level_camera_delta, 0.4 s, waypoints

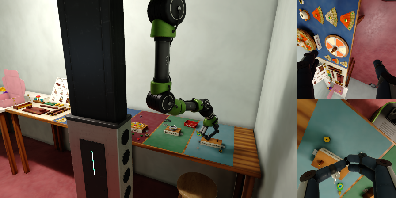R 381 558 1014, 0 100 0, -97 0 -25, 2, tips 0 -9 129, 12 10 130, -12 10 130. L -453 393 1230, -19 88 44, -41 33 -85, 126, tips 0 75 145, 12 -74 147, -12 -74 147. Base. Camera 1441, 0 29 96, 100 0 0

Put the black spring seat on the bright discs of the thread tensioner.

R521482573500501500498t500505497i500496498m500496498 L501500501 B500500500
